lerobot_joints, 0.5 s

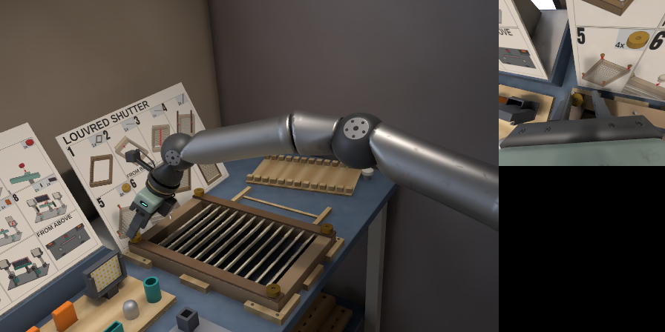R joints 13 75 53 42 -46 45 3, 866 99 870, 50 26 -83, 29 -95 -12, 38. Torso joints 473. Base. Camera 116 687 1459, 52 -72 -45, -83 -55 -8
{"j1.pos": 13.0, "j2.pos": 74.7, "j3.pos": 52.9, "j4.pos": 42.3, "j5.pos": -46.2, "j6.pos": 44.9, "j7.pos": 2.6, "grip.pos": 35, "t1.pos": 473.3, "forward.pos": 0.0, "left.pos": 0.0, "turn_left.pos": 0.0}

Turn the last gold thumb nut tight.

{"j1.pos": 13.3, "j2.pos": 76.2, "j3.pos": 53.1, "j4.pos": 39.4, "j5.pos": -45.3, "j6.pos": 46.0, "j7.pos": -0.4, "grip.pos": 35, "t1.pos": 473.0, "forward.pos": 0.0, "left.pos": 0.2, "turn_left.pos": 0.1}
